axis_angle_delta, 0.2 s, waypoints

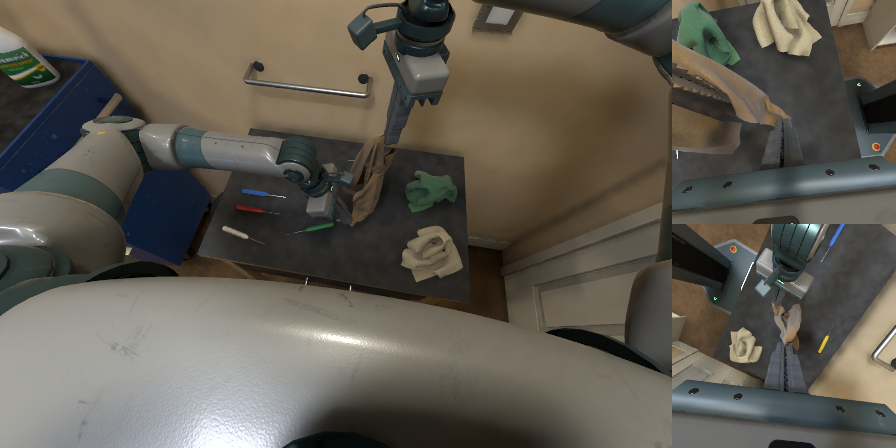R 483 -43 1103, 0 0 -100, 94 34 0, 2. L 416 25 843, 0 -42 -91, -100 2 -1, 2. Base. Camera 115 10 1470, 41 6 -91, 15 -99 0

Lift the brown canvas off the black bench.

right position: 1.4 -0.7 0.5; rotation: -0.35 -0.92 -0.17 0.1; gripper: 0.4
left position: 0.6 -0.1 2.1; rotation: 0.08 0.47 -0.88 0.1; gripper: 0.3
base: 0.0 0.0 0.0
